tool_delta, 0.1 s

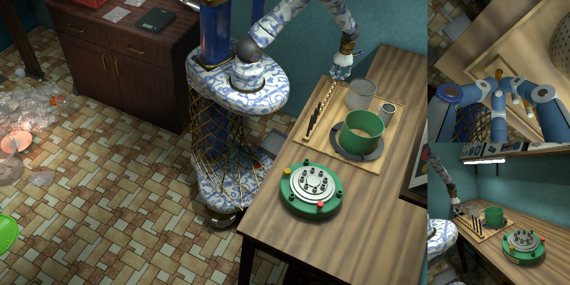R 594 1262 1479, 1 100 0, -19 0 -98, 3, tips 0 -10 146, 8 5 146, -9 5 146. Base. Camera 1340, 0 76 65, 100 0 0

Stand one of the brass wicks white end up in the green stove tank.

R500504475500500500497t500511493i485491489m515492490
